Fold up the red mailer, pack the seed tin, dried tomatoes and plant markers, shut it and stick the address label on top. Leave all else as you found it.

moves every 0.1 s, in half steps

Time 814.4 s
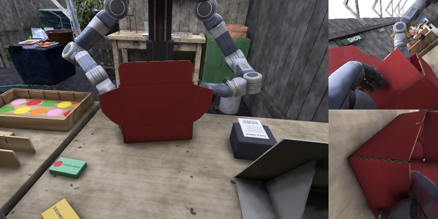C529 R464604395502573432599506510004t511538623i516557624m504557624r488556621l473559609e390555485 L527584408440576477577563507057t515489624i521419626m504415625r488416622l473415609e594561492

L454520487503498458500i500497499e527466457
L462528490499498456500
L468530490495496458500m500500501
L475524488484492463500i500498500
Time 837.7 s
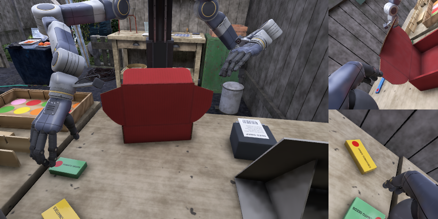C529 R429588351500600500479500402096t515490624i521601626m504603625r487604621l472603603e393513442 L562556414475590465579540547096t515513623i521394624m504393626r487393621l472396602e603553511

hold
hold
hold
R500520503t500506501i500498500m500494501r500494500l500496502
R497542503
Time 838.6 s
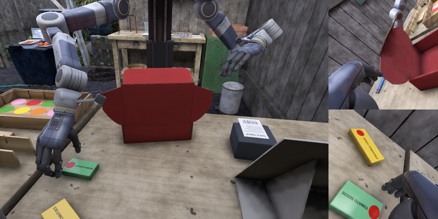C529 R429600352500600500479500402083t515498625i520595627m504596625r488595621l472599605e396521441 L562556414475590465579540547096t515513623i521394624m504393626r487393621l472396602e603553510

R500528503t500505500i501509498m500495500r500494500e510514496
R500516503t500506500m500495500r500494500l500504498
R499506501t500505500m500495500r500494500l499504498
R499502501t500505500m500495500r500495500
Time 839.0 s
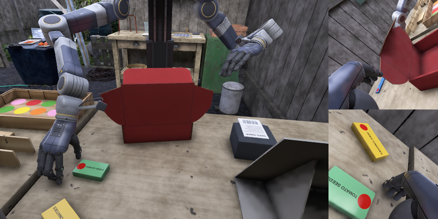C529 R429605352500600500479500402077t515504624i521601626m504590625r488588621l472603603e397523441 L562556414475590465579540547096t515513623i521394624m504393626r487393621l472396602e603553510

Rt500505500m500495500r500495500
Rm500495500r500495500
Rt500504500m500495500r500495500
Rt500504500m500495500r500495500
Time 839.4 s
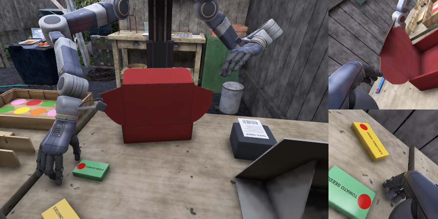C529 R429605352500600500479500402068t515510624i521602625m504583625r488581621l472605602e397523441 L562556414475590465579540547096t515513623i521394624m504393626r487393621l472396602e603553510

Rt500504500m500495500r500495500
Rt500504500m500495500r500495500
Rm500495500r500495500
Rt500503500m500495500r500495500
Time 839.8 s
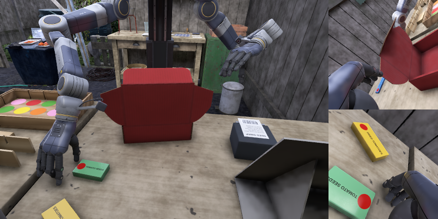C529 R429605352500600500479500402060t515514624i521602625m504577625r488575621l472605602e397523441 L562556414475590465579540547096t515513623i521394624m504393626r487393621l472396602e603553510

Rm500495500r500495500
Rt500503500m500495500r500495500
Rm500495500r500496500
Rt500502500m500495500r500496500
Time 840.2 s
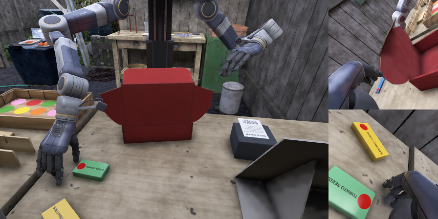C529 R429605352500600500479500402055t515517624i521602625m504571625r488568621l472605602e397523441 L562556414475590465579540547096t515513623i521394624m504393626r487393621l472396602e603553510

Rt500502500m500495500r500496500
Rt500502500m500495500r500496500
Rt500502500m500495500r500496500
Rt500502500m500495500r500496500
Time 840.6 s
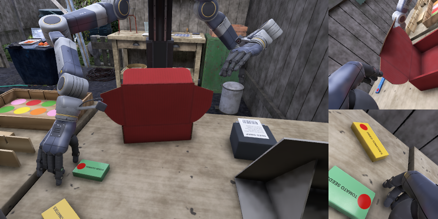C529 R429605352500600500479500402050t515519624i521602625m504565625r488564621l472605602e397523441 L562556414475590465579540547096t515513623i521394624m504393626r487393621l472396602e603553510

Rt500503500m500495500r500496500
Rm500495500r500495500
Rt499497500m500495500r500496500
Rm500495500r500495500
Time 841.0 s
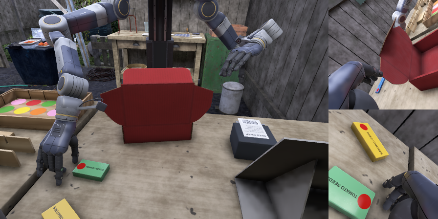C529 R429605352500600500479500402044t516521624i521602625m504559625r488559621l472605602e397523441 L562556414475590465579540547096t515513623i521394624m504393626r487393621l472396602e603553510

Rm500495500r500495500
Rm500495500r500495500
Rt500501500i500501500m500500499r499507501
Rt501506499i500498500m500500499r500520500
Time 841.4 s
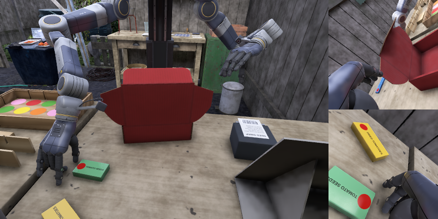C529 R429605352500600500479500402045t515517624i521602625m504553625r487554622l472605602e397523441 L562556414475590465579540547096t515513623i521394624m504393626r487393621l472396602e603553510

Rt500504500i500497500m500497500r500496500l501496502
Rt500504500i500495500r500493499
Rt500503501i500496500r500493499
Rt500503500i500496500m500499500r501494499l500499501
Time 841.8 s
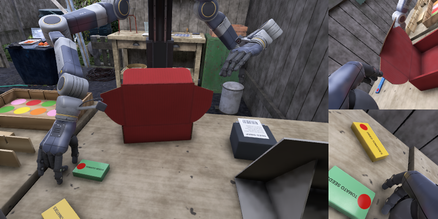C529 R429605352500600500479500402036t515523624i521597626m504550625r487555621l472601604e397523441 L562556414475590465579540547096t515513623i521394624m504393626r487393621l472396602e603553510

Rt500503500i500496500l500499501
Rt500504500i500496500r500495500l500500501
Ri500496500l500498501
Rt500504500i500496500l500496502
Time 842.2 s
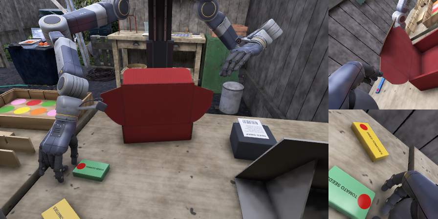C529 R429605352500600500479500402030t515526624i521593626m504550625r488551621l472600605e397523441 L562556414475590465579540547096t515513623i521394624m504393626r487393621l472396602e603553510

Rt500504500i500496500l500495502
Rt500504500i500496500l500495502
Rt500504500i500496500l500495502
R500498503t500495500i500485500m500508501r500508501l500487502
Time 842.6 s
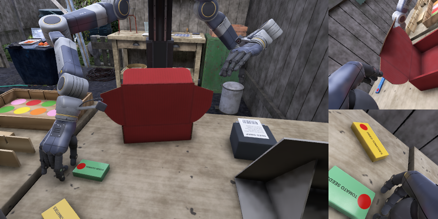C529 R429605352500600500479500402022t515531625i521587626m504550625r487550621l472591608e397523441 L562556414475590465579540547096t515513623i521394624m504393626r487393621l472396602e603553510

R500492503t500484500i500491500m500526501r498528501l501488501
R500484503t500476500i500503500m500535500r498531501l500501500
R500480503t500473500i500518500m500536499r500533500l499514497
R501480501t500476500i500521500m500524500r501521500l498517495
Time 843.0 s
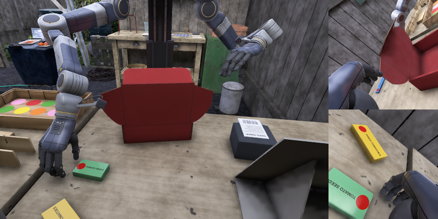C529 R429603352500600500479500402061t515509625i521586626m504584626r486582623l472589609e397522441 L562556414475590465579540547096t515513623i521394624m504393626r487393621l472396602e603553510

R503482500499498499500m500516499r502518499l501511495
R504484501r501511499l501506497
R506486500499498496500t500498499
R508486500
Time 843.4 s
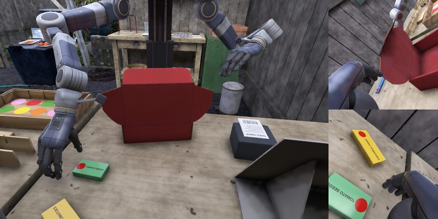C529 R430600352501600499480500402091t515494625i521600626m504600625r487600622l473598606e396520441 L562556414475590465579540547096t515513623i521394624m504393626r487393621l472396602e603553510

R510488502499498496500
R513490502499496496500
R513492502497496494500
R516494499499496493500
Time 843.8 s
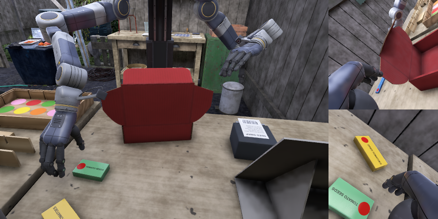C529 R433597351505600498482499402092t515493624i521600626m504600625r487601622l472599605e395520442 L562556414475590465579540547096t515513623i521394624m504393626r487393621l472396602e603553510

R517496500499496493500
R517496500499496493500e503498497
R517496500497496491500
R518494499497496491500
